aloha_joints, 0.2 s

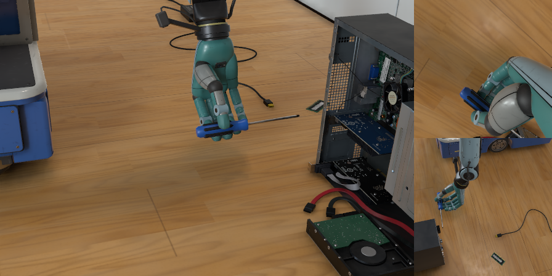R joints -87 96 1 76 -78 22 -17, 411 569 97, 85 3 -53, -53 1 -85, 18, tips 18 39 148, 25 75 149, 4 74 150, -14 71 144, -33 71 130. Camera 1283 236 573, -83 29 -47, 32 95 3
[-1.518, 1.674, 0.010, 1.323, -1.360, 0.376, -0.302, 0.16, 0.018, 0.039, 0.148, 0.025, 0.075, 0.149, 0.004, 0.074, 0.150, -0.014, 0.071, 0.144, -0.033, 0.071, 0.130]

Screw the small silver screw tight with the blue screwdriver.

[-1.575, 1.772, -0.030, 1.215, -1.269, 0.595, -0.434, 0.03, 0.018, 0.055, 0.143, 0.025, 0.065, 0.146, 0.004, 0.068, 0.147, -0.015, 0.069, 0.144, -0.033, 0.071, 0.130]
